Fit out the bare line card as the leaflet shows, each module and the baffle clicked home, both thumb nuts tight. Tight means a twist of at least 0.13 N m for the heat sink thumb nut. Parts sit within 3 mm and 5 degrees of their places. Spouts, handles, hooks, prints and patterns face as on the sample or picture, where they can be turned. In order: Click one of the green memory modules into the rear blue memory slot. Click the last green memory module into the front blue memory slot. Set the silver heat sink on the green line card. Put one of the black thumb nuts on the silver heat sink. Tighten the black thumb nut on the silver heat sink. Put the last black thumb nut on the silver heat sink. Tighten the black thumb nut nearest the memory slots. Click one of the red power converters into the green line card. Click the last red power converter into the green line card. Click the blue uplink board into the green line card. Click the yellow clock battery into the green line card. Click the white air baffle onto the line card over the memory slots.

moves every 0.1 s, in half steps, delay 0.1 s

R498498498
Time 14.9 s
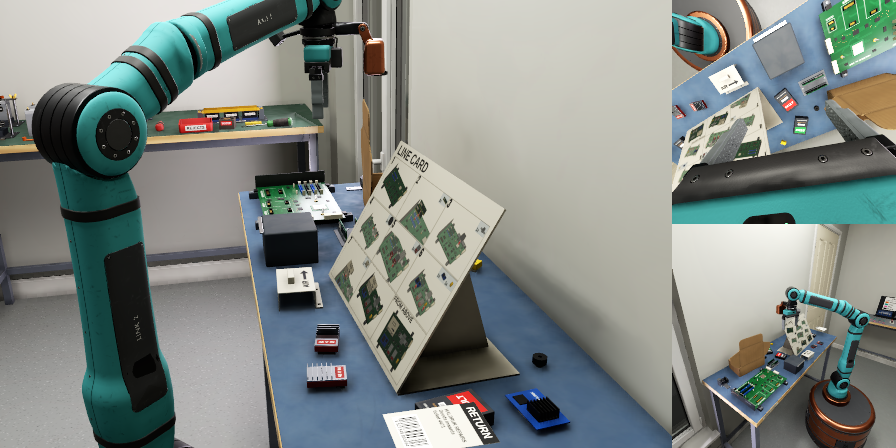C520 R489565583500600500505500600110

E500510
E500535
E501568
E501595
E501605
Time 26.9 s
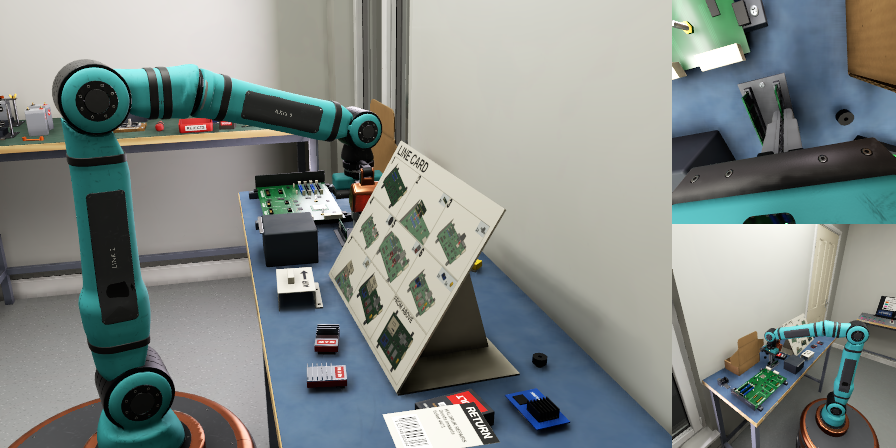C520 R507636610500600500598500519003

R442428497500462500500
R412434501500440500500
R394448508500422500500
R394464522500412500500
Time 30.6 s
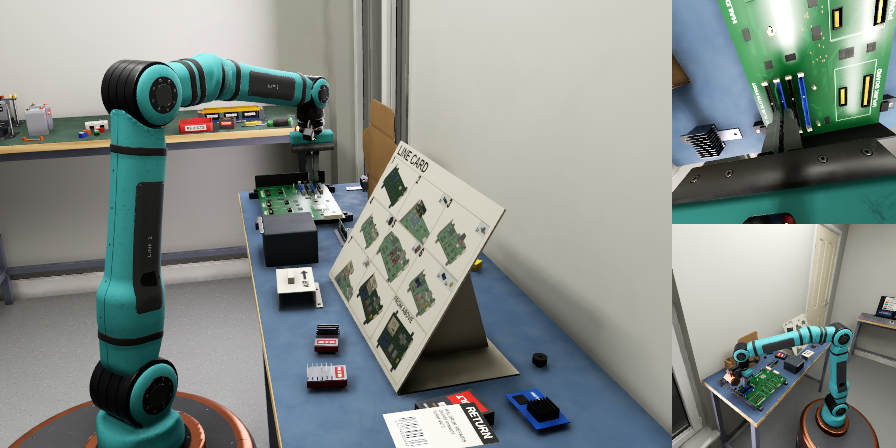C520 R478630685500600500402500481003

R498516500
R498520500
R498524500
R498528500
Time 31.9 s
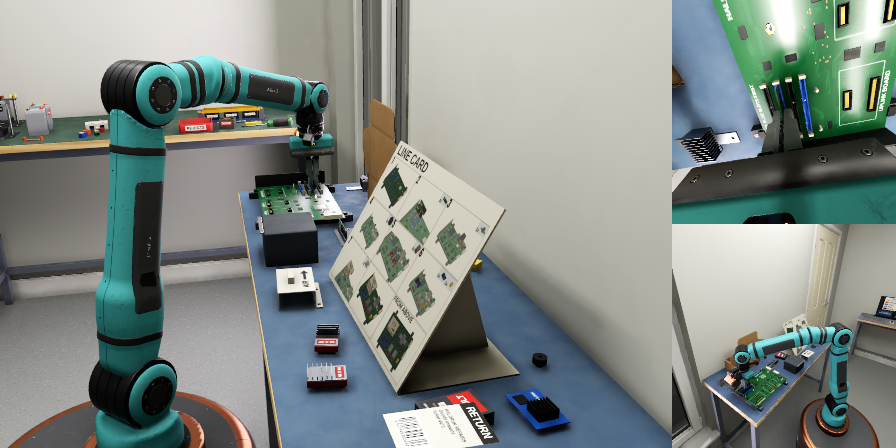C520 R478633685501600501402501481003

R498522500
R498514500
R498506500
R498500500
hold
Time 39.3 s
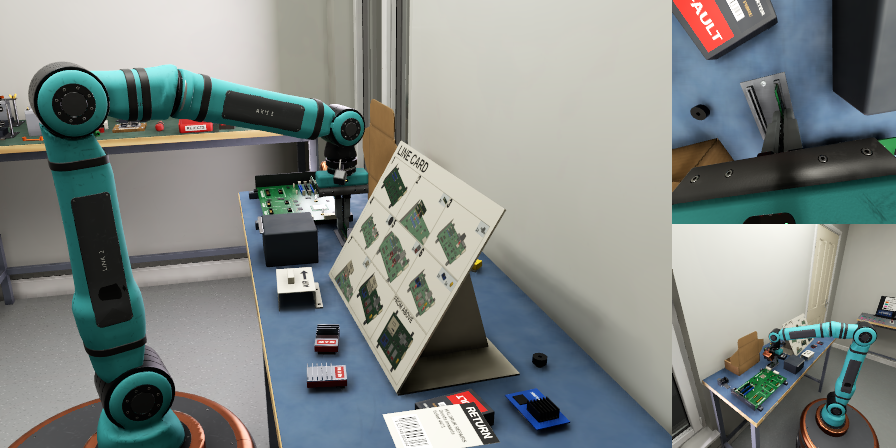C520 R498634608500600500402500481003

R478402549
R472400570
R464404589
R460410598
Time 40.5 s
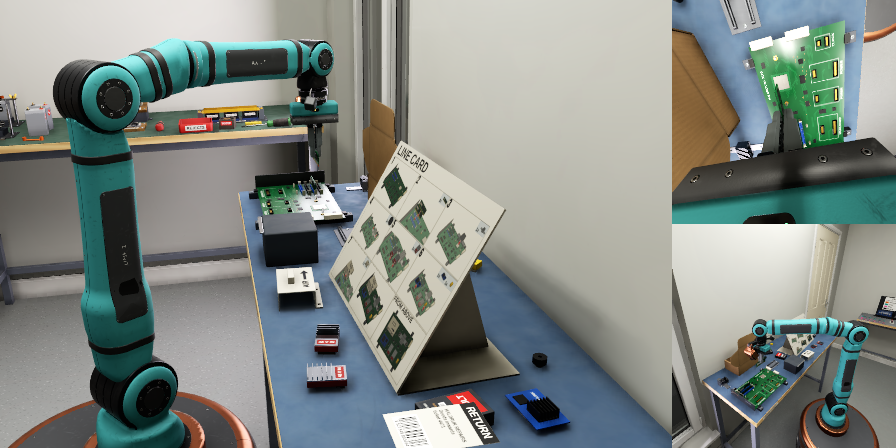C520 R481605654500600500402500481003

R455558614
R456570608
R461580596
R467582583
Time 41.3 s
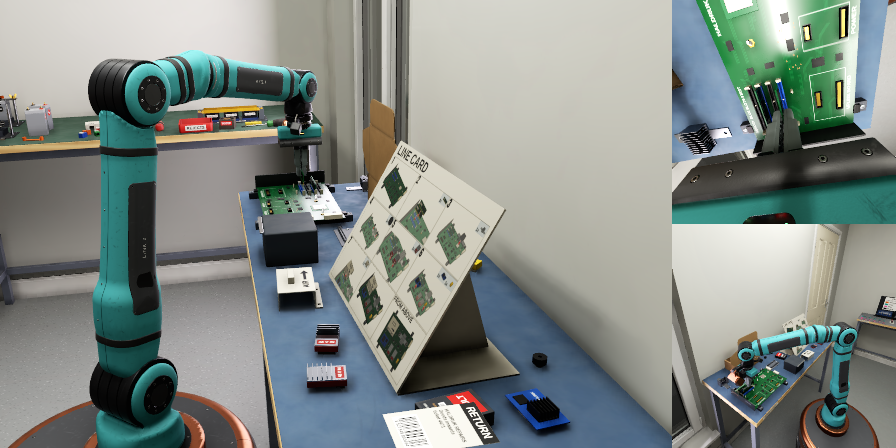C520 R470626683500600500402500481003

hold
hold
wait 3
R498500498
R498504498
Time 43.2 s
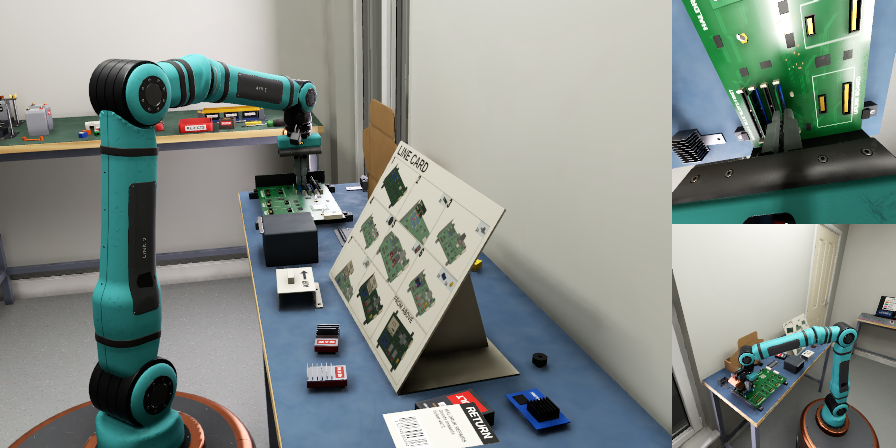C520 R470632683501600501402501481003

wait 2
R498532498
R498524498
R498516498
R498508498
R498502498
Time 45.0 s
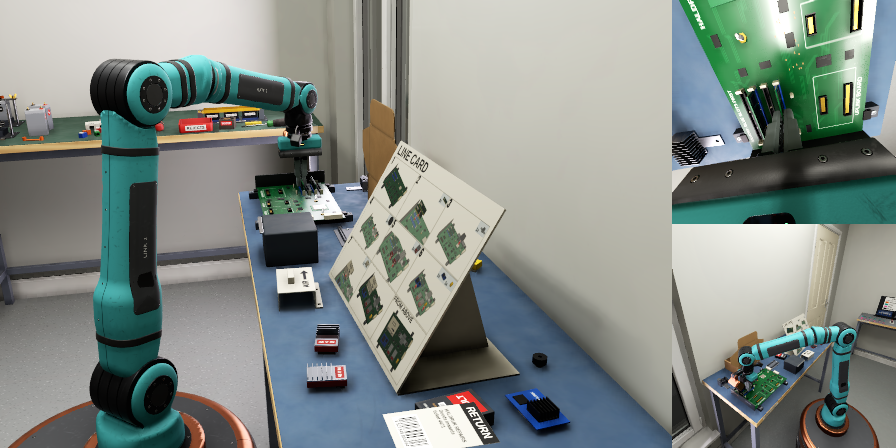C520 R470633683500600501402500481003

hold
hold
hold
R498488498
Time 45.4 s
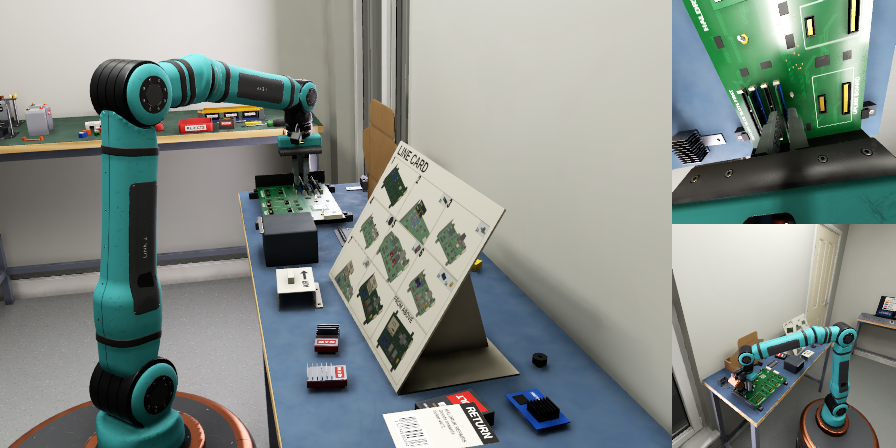C520 R470631683500600500402500481013

R496470497
R507450507500490500500
R524438523498474502500
R548440547495454503500
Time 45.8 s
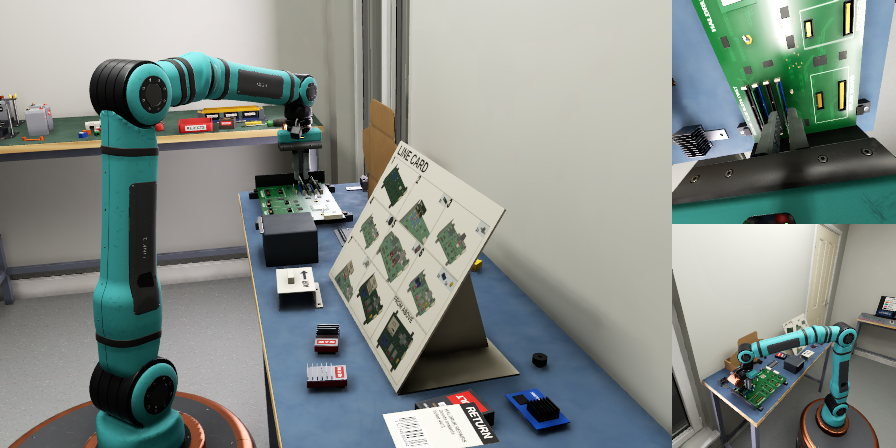C520 R471627683500600500402500478013

R570454567493434504500
R586466580492420504500
R594476585492412503500
R601484582494410503540
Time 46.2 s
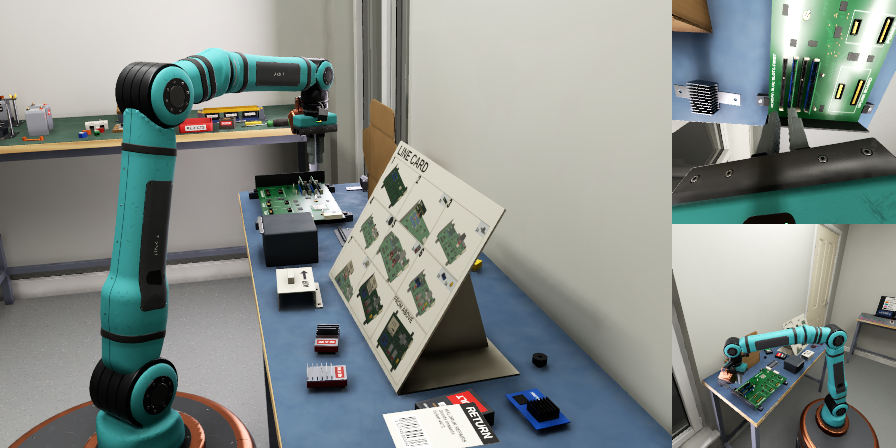C520 R482620694498600496416496445013

R605492576495410504540
R609506560499412504540
R608520544503416507523
R600528525506422510500
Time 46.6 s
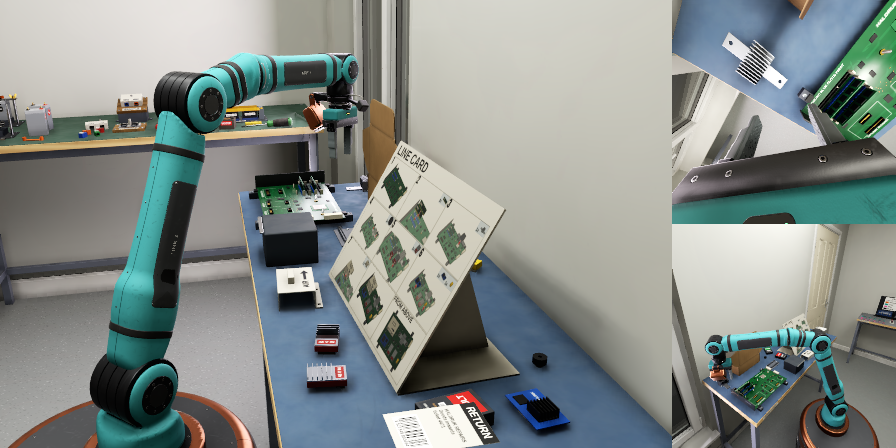C520 R499619706499600493453493412070

R588532505507432510500
R574532488508440510500
R558532475509448510500
R540526466509454509500
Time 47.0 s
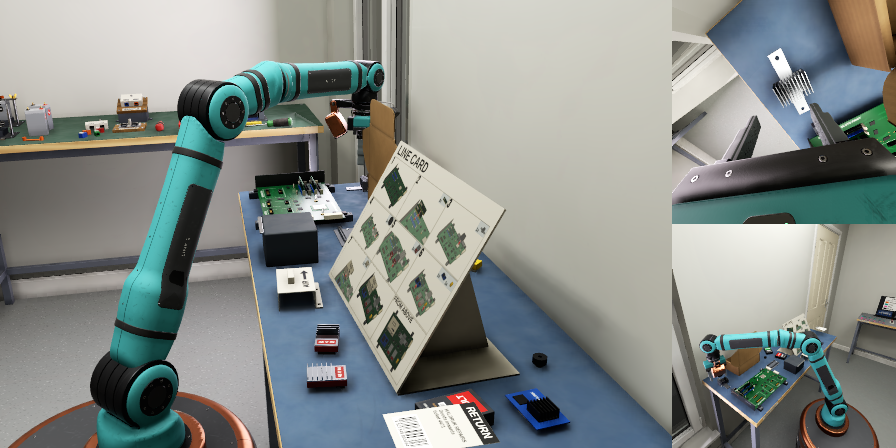C520 R515625707494600496494495400070

R522520465510464505500
R508512470508474504500
hold
R499502490
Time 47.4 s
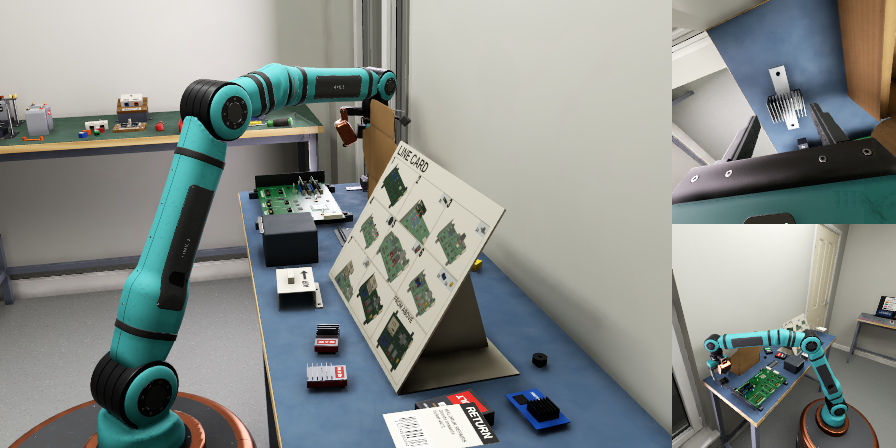C520 R518628703492600499510500401070

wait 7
R498498500
hold
hold
R498512498
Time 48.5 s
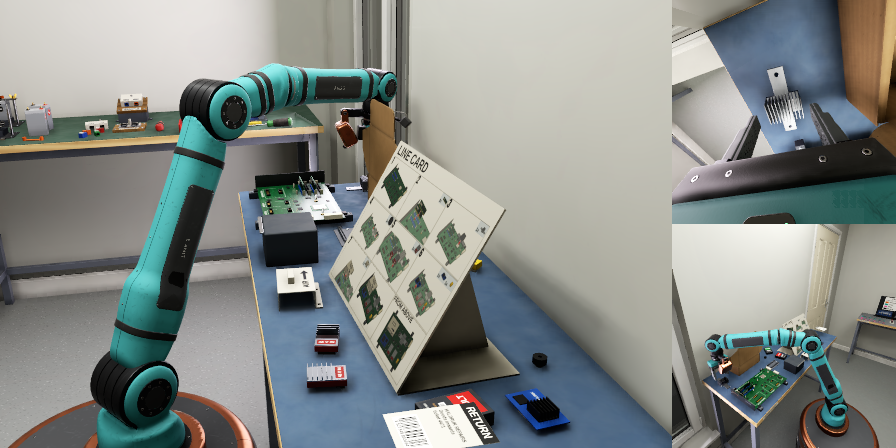C520 R518629702491600499511500401070

R498524498500498500500
R498536498
R498538498
R498536498
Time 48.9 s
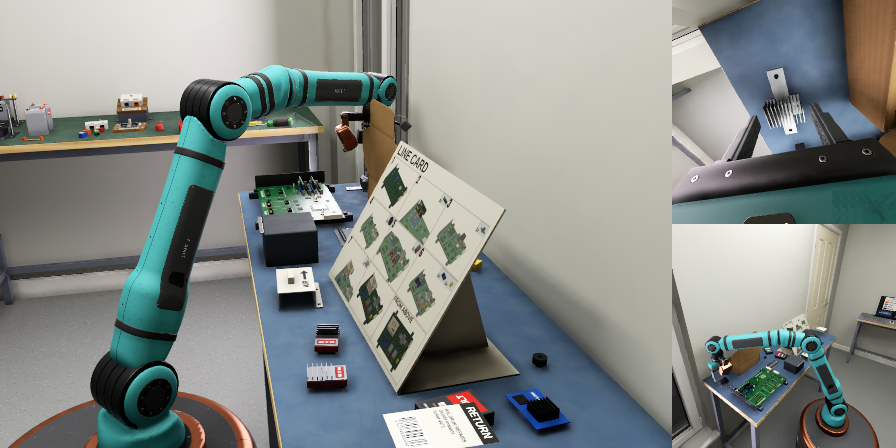C520 R518633702491600499512500401070

R496530498
R498520500
R498510500
hold
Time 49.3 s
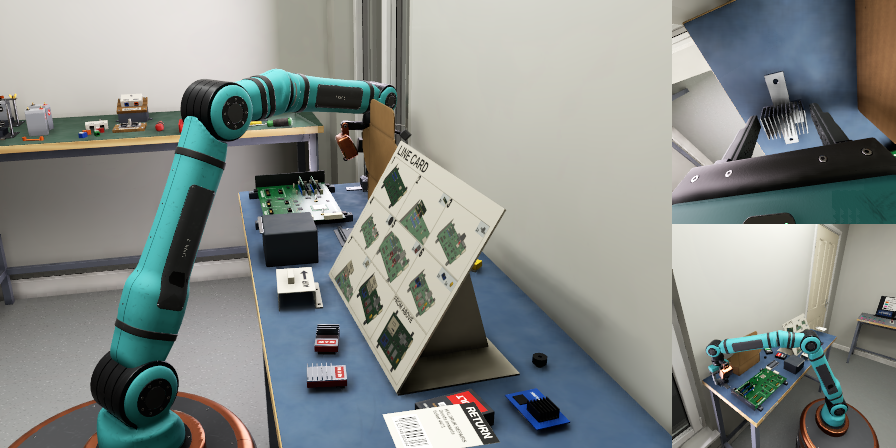C520 R518638702491600499512500401070

hold
R498498498500500500460
R498498498500500500460
R498498498500500500460
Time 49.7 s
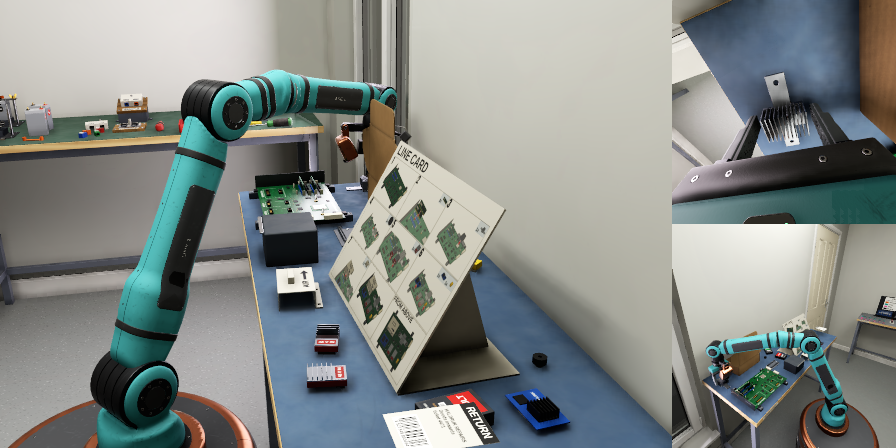C520 R518639702491600499512500401068

R498496498500500500490
R498496498500500500490
R498496498500500500490
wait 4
R498478502498500498500
R499460506497502496500
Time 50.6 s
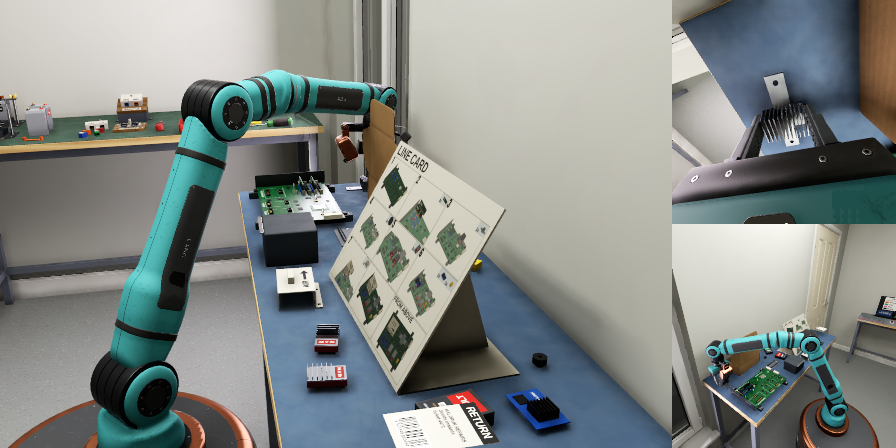C520 R518639702491600499512500401055

R494452519489512491500
R486452533482526486500
R462440536481548486500
R438422530487566489500
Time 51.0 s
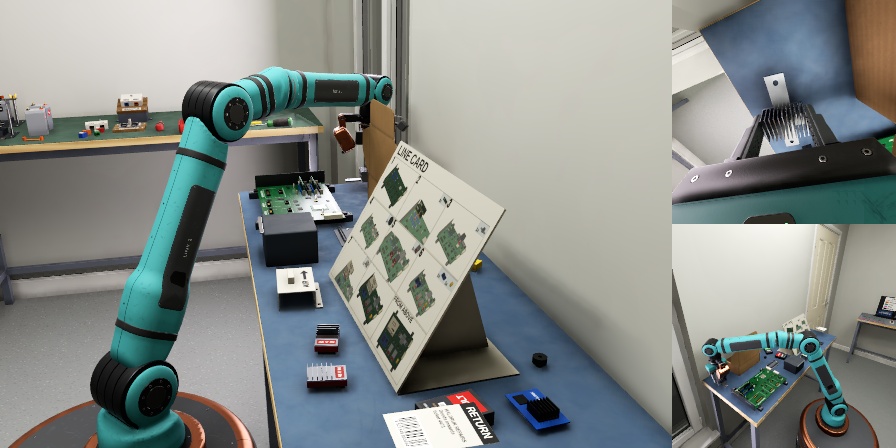C520 R517632706496600493504493400055

R418410502494580490500
R405414473499582492500
R403434442503578493500
R406454419504570494500
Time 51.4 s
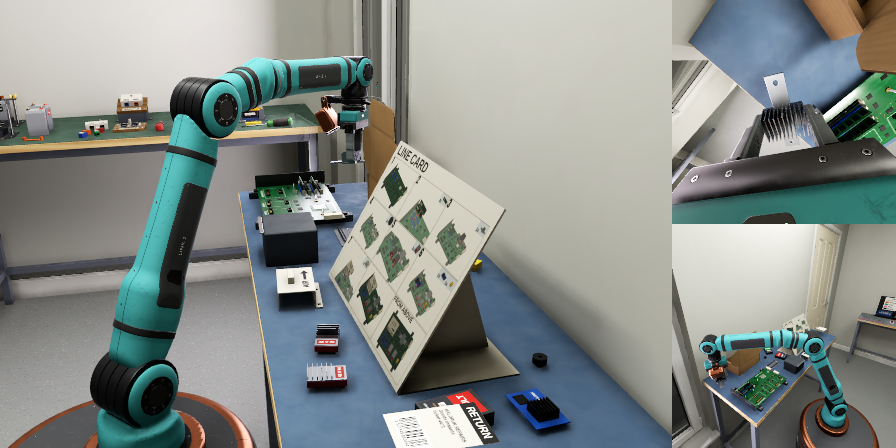C520 R504619706498599490462490408055

R414472399505562496500
R421484389506556494500
R433494378506554495500
R444502374507554496500
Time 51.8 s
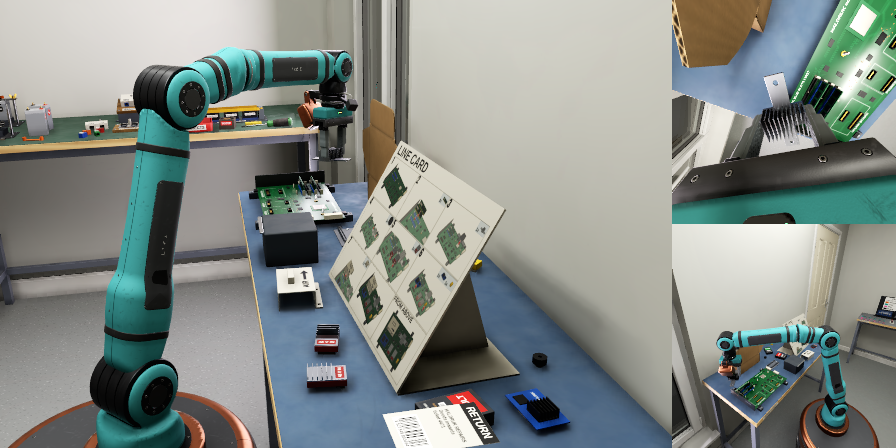C520 R490615690498600494432494427055

R459510369508554500500
R471514368510552501500
R483518367512552501500
R491522367512550500500
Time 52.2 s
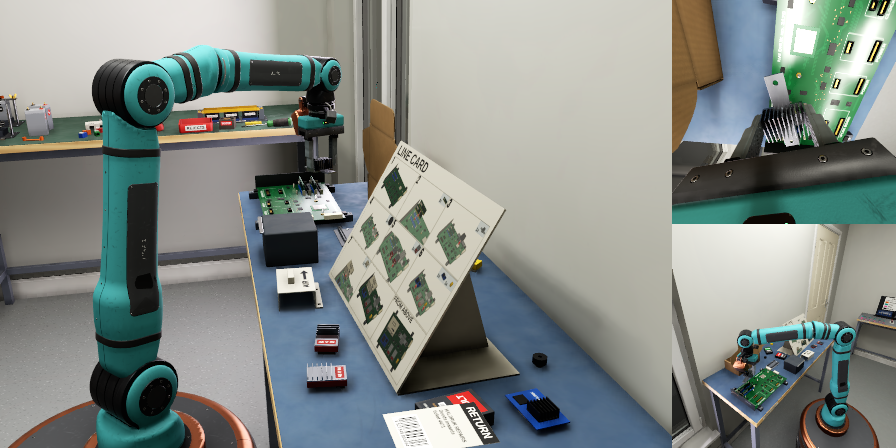C520 R484617670497600499413497450055

R496530374512548499500
R497540387511542500500
R498544416509532499500
R498542449504520499500
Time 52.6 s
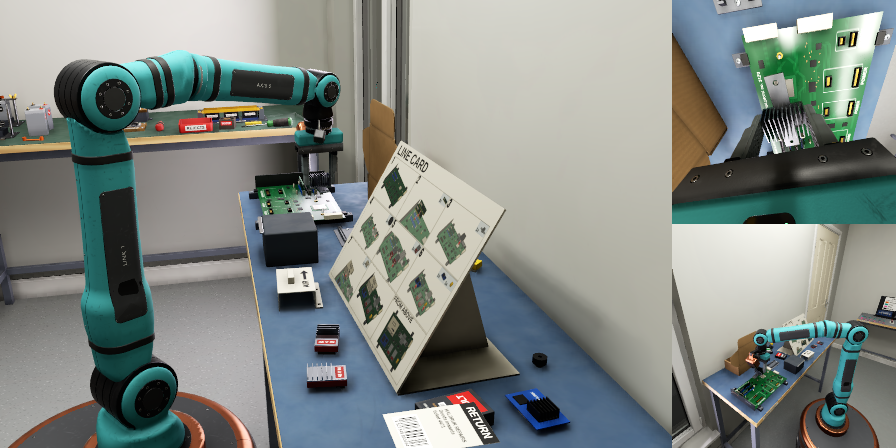C520 R484623650498600507403500474055

R500528475
hold
hold
R496498497
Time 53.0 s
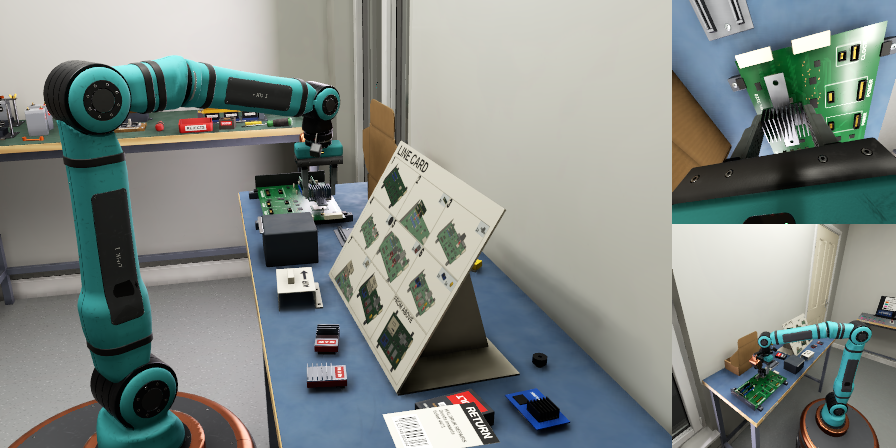C520 R484628646498600508402500481055

hold
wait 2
R498500498502500500500
R498504498
R498508498
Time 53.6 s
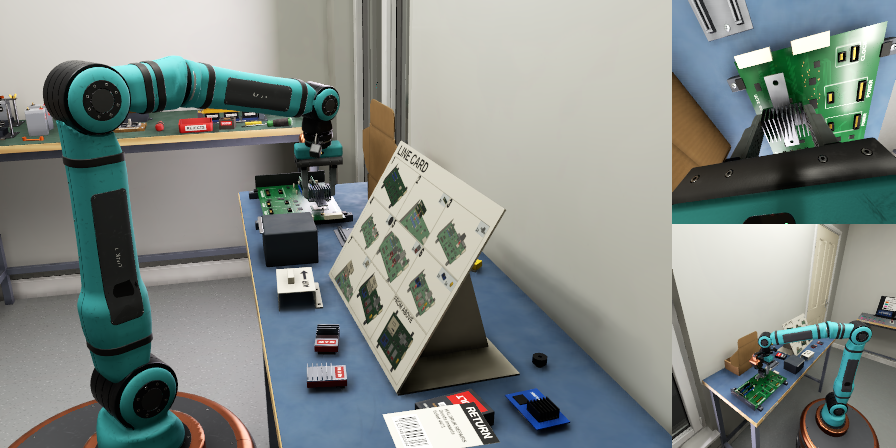C520 R484628645498600508402500480055

R498510498
R498512498
R498512498
R498512500
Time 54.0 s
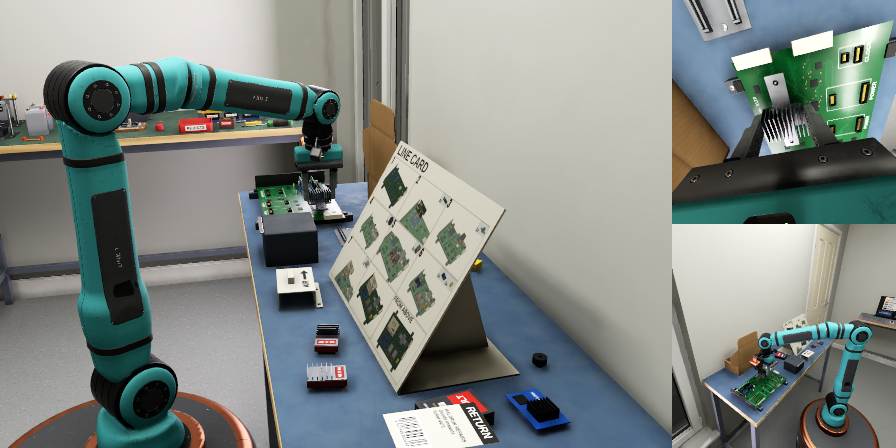C520 R484630645498600509402500480055

R498512500
R498512500
R498508498
R498504498
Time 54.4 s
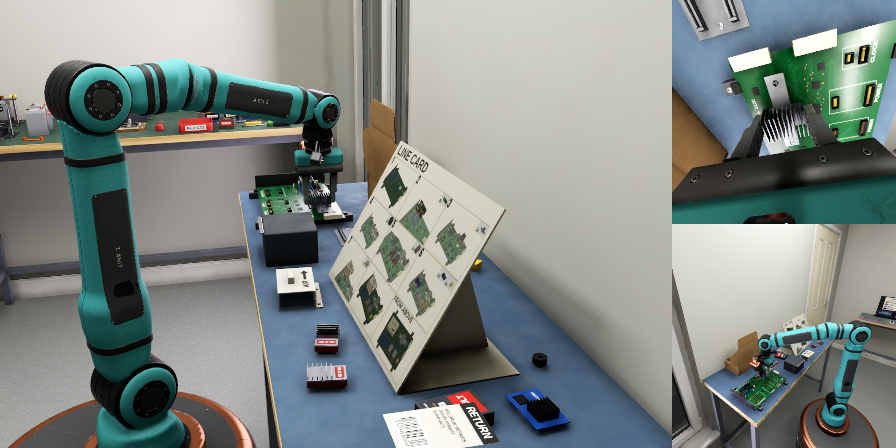C520 R484633645498600509402500480055

hold
hold
R498498498500500500510
hold
hold
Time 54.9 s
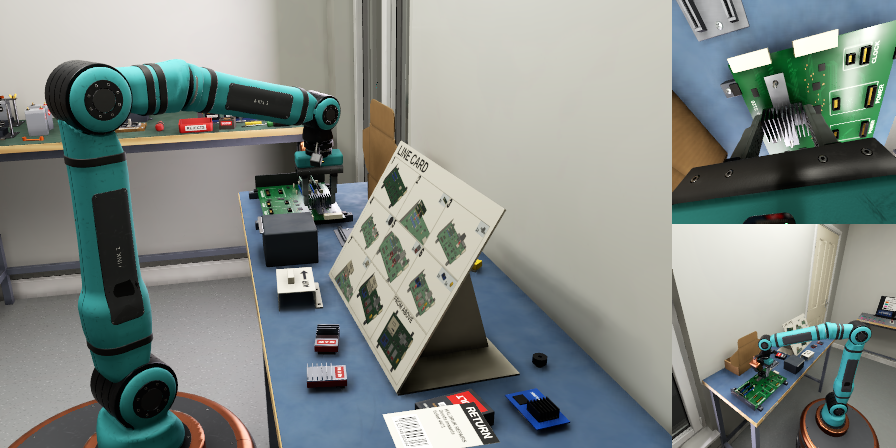C520 R484633645498600509402500480059

hold
R498486500
R498466500
R500436498
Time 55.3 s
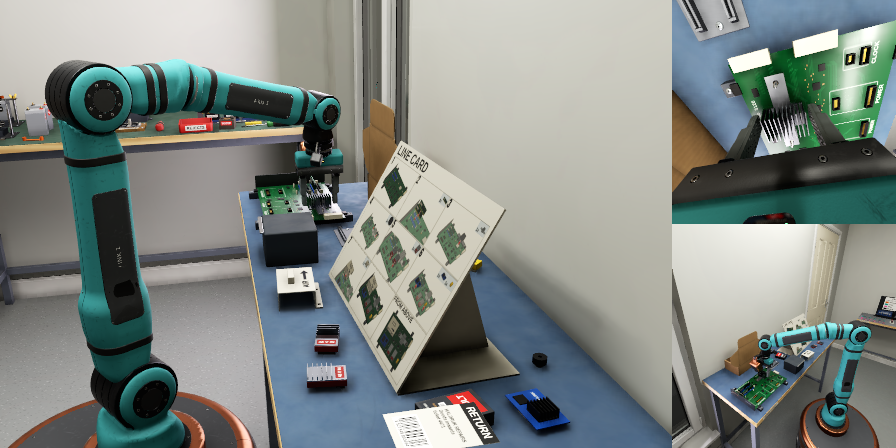C520 R484632645498600509402500481065

R502408492
R509386485502502500500
R520372473504502501500
R532368461506502501471
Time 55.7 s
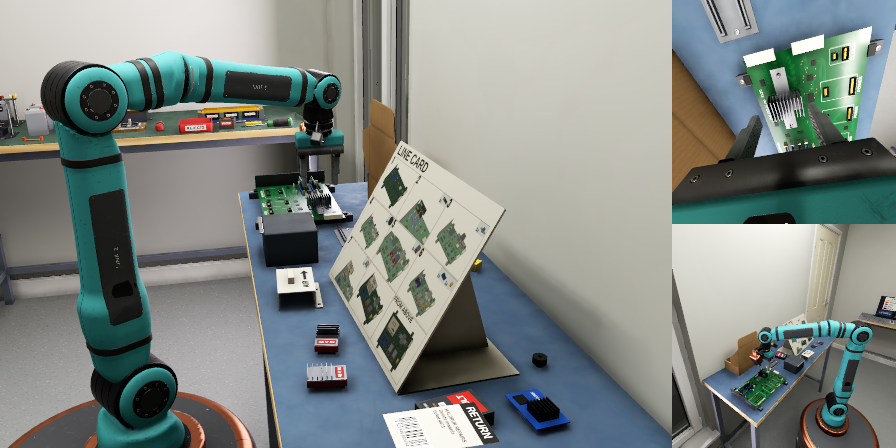C520 R485618644498600509402500481065

R542368451508502502500
R552374441508502501500
R560382432508502501500
R564390426508502499500
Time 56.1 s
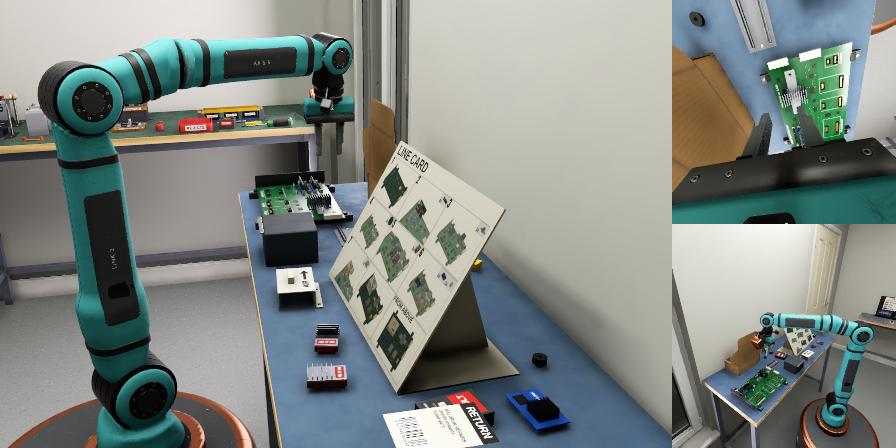C520 R492597637497599514402500482036

R569396421510502500500
R572400417510502500500
R576404414512504502500
R576408414510504502500
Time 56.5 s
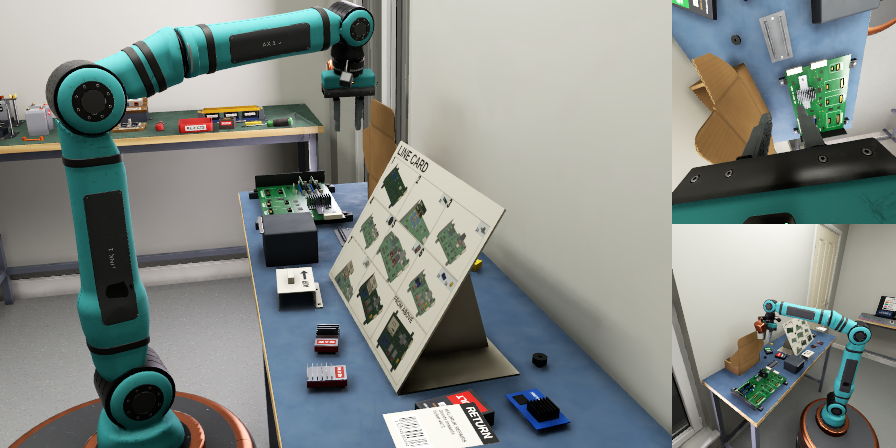C520 R503581624497598519401500483036

R573414417510504502500
R564424427508502501500
R550438441508502501500
R533458458
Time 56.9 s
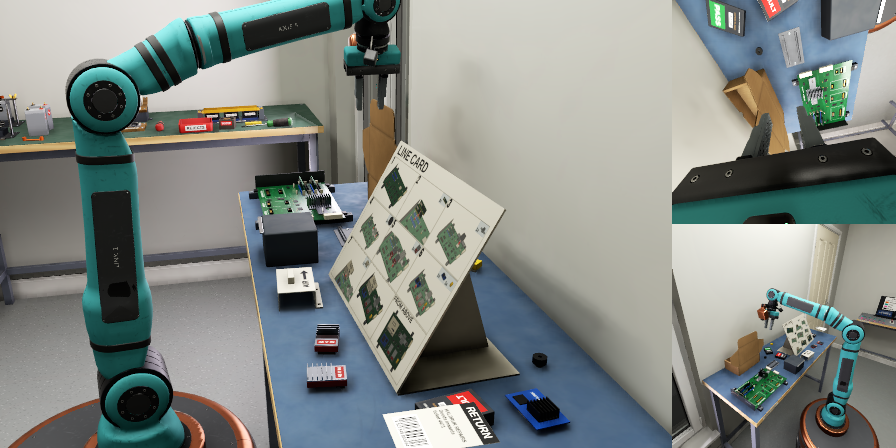C520 R515567611496597525401500485036

hold
R505490491
hold
hold
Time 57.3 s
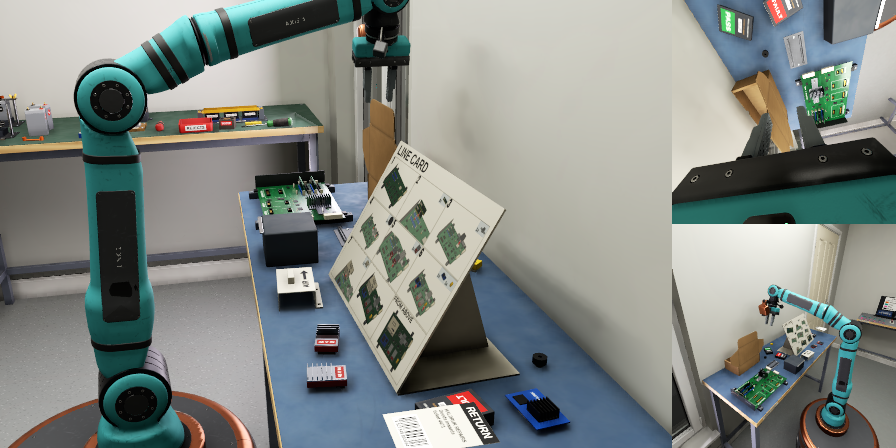C520 R518563608496596527401500485036

R498498498
hold
B502496500
B504489500
B508479500
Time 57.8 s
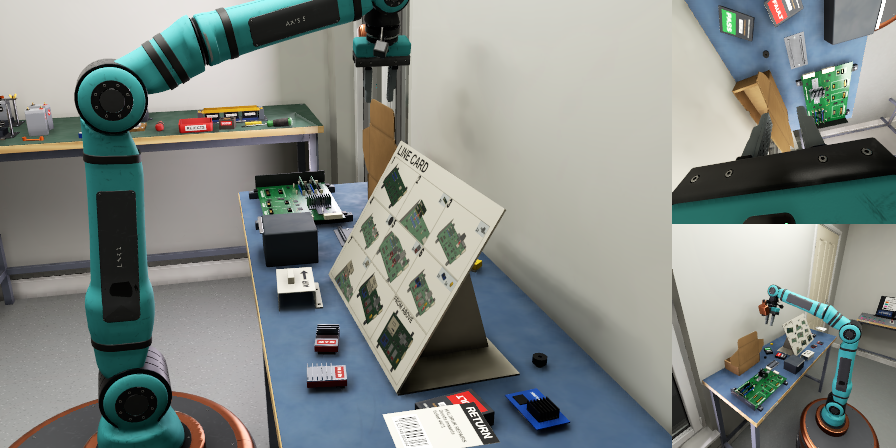C520 R519564607496596526401500486036

B511471500
B514463500
B516457500
B518450500
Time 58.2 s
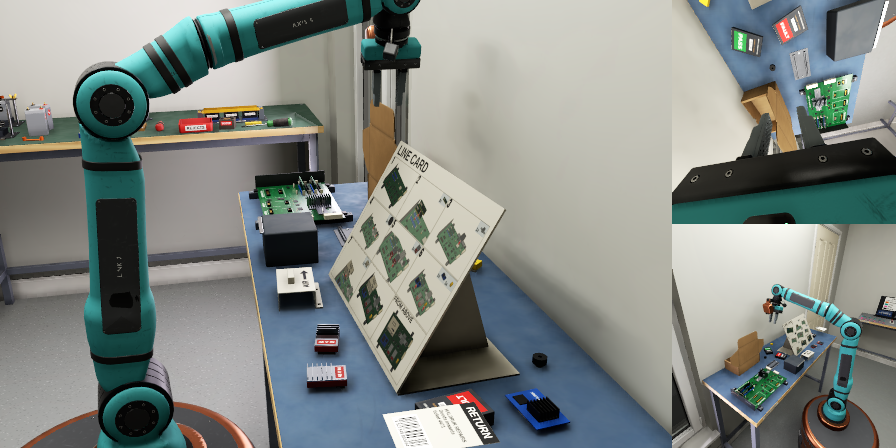C520 R523564594496596526401500486036

B521445500
B523440500
B524436500
B525433500
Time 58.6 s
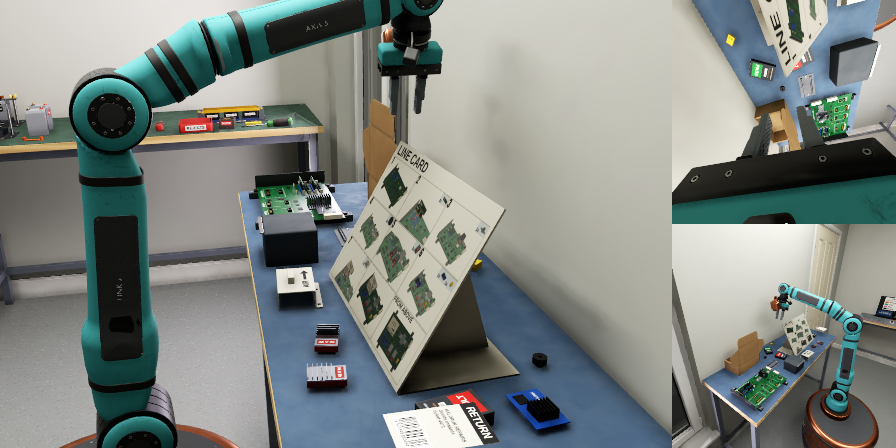C520 R531564570496596526401500486036

B526432500
B526431500
B526431500
B526433500
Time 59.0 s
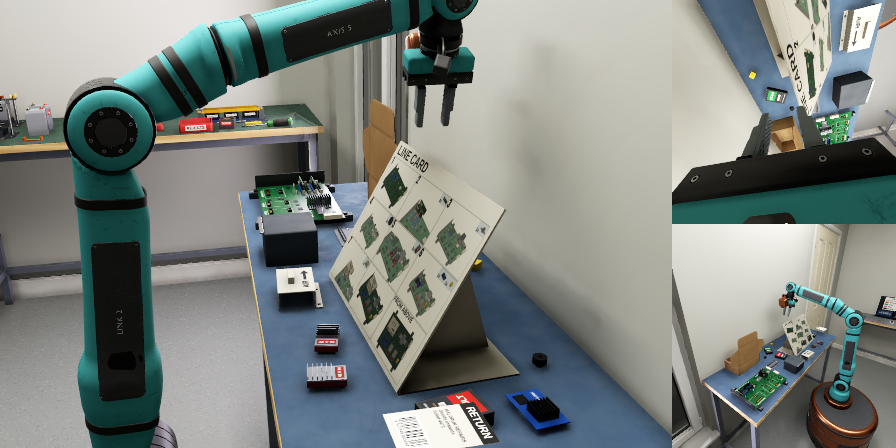C520 R540564541496596526401500486036

B525436500
B523440500
B521444500
B519450500
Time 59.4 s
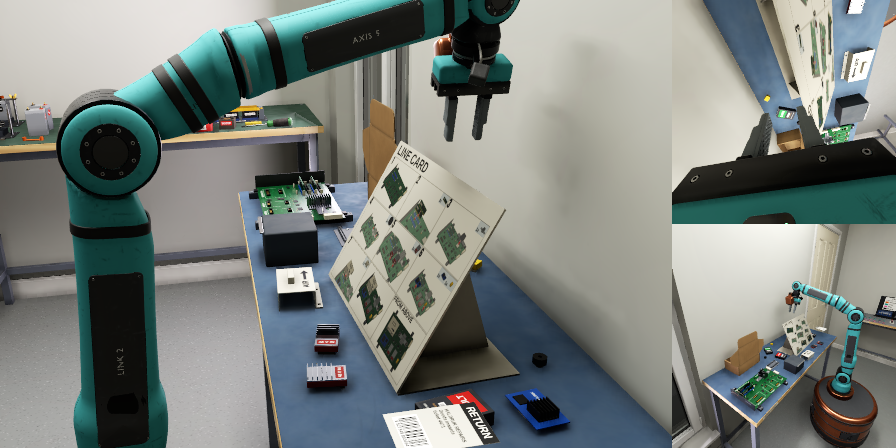C520 R548564514496596527401500486036

B516456500
B513463500
B511470500
B508479500
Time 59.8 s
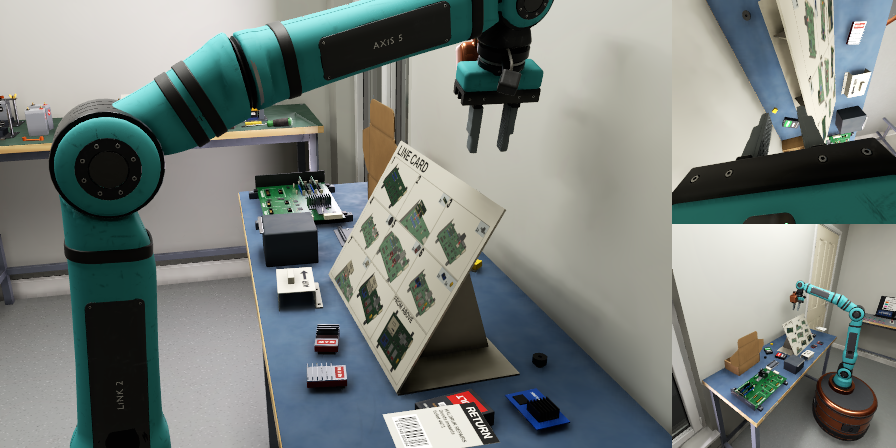C520 R554563496496596527401500485036

B505488500
hold
hold
hold
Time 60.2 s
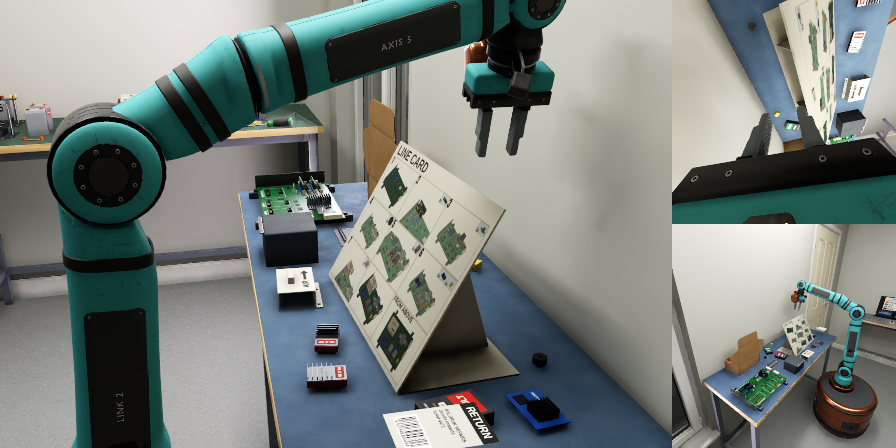C520 R555563492496596527401500486036

hold
hold
R509514491502498500500
R522534485504496503500
R540564476505494505500
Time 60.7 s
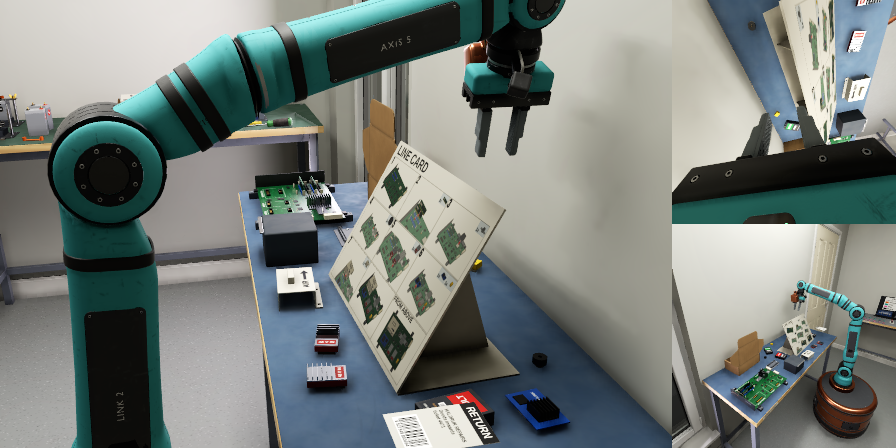C520 R556564492496596527401500485036

R553586470509492507500
R559604463509492508500
R558614457511492506500
R549620454511494504500
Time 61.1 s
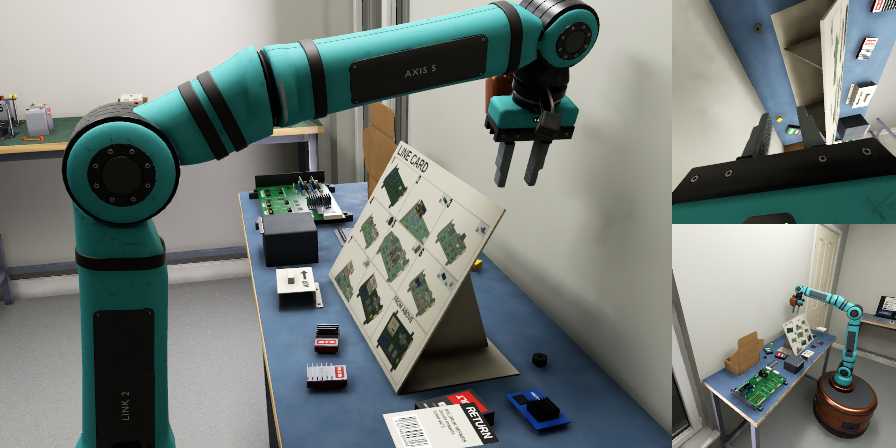C520 R563576488491595530402497481036

R540626453512496502500
R526628454510500500500
R516630456509502498500
R508626463507504497500
